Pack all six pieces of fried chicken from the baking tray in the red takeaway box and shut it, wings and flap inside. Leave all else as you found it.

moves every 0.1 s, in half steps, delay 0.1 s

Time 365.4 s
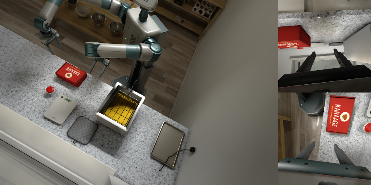C560 R377754465504600507455508411084e406665536 L457771422462542417592506461080e464686418

R501496502
hold
hold
hold
hold
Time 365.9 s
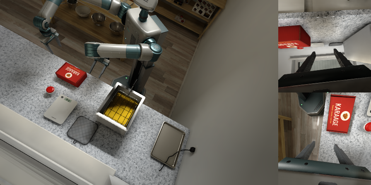C560 R377754465504600507455508411084e406665536 L457771422462542417592506461080e464686418

hold
hold
hold
hold
hold
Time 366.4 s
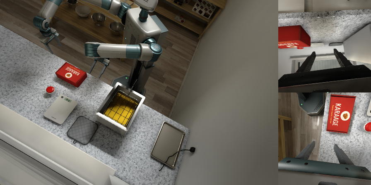C560 R377754465504600507455508411084e406665536 L457771422462542417592506461080e464686418

done
